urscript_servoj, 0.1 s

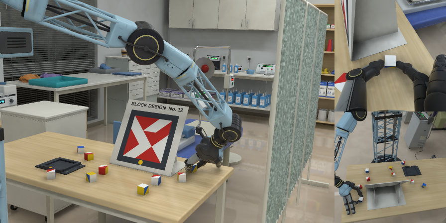R joints 59 101 14 36 28 63 -41, 660 -534 28, 42 52 -74, 80 -60 3, 27, tips 0 -27 176, 30 120 162, 0 24 178, -30 120 162. Torso joints 770. Camera -815 -766 559, 95 23 -20, 24 -97 3
servoj([1.0337, 1.7649, 0.2488, 0.6218, 0.4923, 1.0978, -0.7206])
rq_move(210)
set_thumb([0.000, -0.027, 0.176])
set_index([0.030, 0.120, 0.162])
set_middle([0.000, 0.024, 0.178])
set_ring([-0.030, 0.120, 0.162])
set_torso([0.770])

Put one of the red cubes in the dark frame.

servoj([1.0461, 1.7139, 0.2517, 0.6997, 0.4936, 1.0734, -0.7310])
rq_move(235)
set_thumb([0.000, -0.024, 0.175])
set_index([0.030, 0.120, 0.161])
set_middle([0.000, 0.020, 0.177])
set_ring([-0.030, 0.120, 0.161])
